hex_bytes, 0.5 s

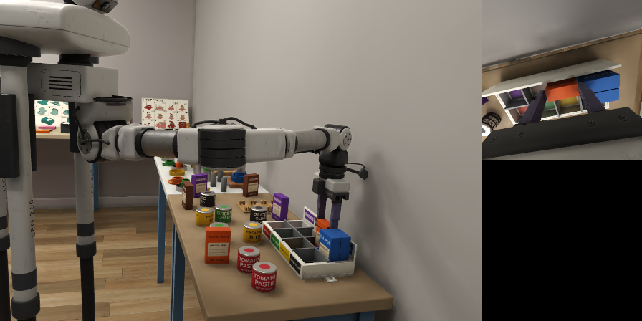R 252 351 1009, 1 100 -1, 27 -1 -96, 62. Base. Camera 452, 1 20 98, 100 -6 0

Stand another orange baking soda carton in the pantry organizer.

7807FA6AB8137F6A6953A800800800
